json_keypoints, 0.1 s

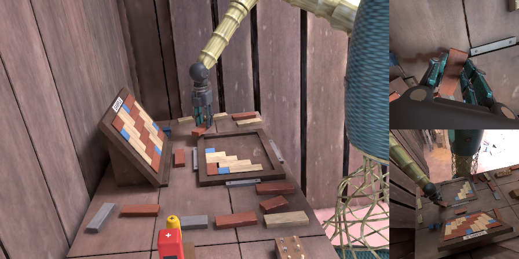R 715 -285 82, 0 0 -100, -95 32 0, 39. Base. Camera 408 970 642, 25 -87 -42, -97 -23 -10
{"arm": {"points": [715.6, -284.7, 201.9, 742.9, -294.2, 81.8, 687.2, -275.6, 82.0]}, "base": [0.0, 0.0, 0.000]}

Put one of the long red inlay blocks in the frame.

{"arm": {"points": [708.4, -268.4, 201.9, 717.4, -269.1, 81.8, 697.7, -265.8, 82.0]}}
